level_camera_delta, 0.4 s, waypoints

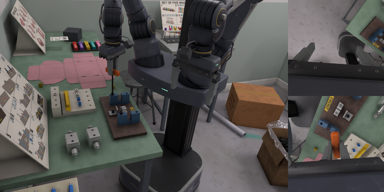R -100 450 916, 0 100 0, -58 0 -82, 17. L 163 347 604, 0 100 0, -75 0 66, 110. Base. Camera 633, 4 52 85, 100 -7 0

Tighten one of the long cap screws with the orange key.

R500501501500601500484 L500500500500500500500
